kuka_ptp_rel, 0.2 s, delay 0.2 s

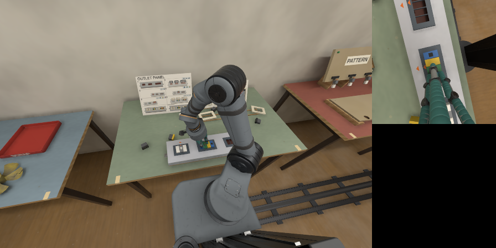R joints 41 -83 24 133 -36 45 111, 381 -21 80, 0 -34 -94, -87 -47 17, 26. Torso joints 754. Base. Camera 12 156 762, 62 -11 -78, -17 -99 0

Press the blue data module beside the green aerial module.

PTP_REL {A1 -0.65, A2 0.56, A3 -2.98, A4 0.34, A5 0.54, A6 2.80, A7 -2.38}
GRIP(26.0)
